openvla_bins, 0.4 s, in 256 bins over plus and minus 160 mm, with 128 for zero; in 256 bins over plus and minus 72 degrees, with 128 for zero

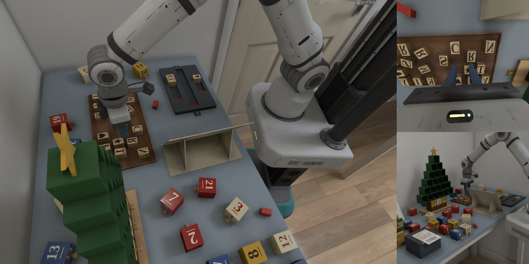R -224 -9 654, -11 59 80, 39 76 -51, 28. Base. Camera 601, 11 -60 -79

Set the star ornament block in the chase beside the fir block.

119 139 124 128 130 129 64 128 128 128
